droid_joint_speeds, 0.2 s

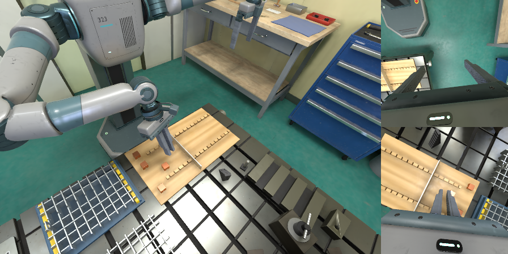R joints 81 37 -85 114 -115 84 61, 631 -129 95, 34 7 -94, 27 -96 2, 13. L joints 119 72 -96 111 -74 107 -139, 480 449 300, 0 0 -100, 0 100 0, 128. Torso joints 584. Base. Camera 907 -340 662, -42 48 -77, 69 72 8

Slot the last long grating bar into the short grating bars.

[-0.04, -0.44, 0.00, -0.10, -0.26, 0.33, 0.86, 0.90, 0.00, 0.00, 0.00, 0.00, 0.00, 0.00, 0.00, 0.00, 0.000, 0.000, 0.000, 0.00]
